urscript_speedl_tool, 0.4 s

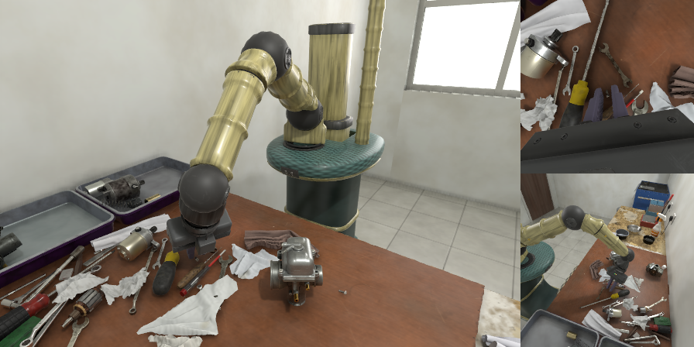R -146 411 529, -23 87 44, 88 0 47, 16. Camera 437, -1 41 91, 100 3 0

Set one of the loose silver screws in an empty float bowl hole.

speedl(in_tool([-0.008, -0.004, 0.008, -0.03, 0.00, 0.05]), a=5)
rq_move(218)
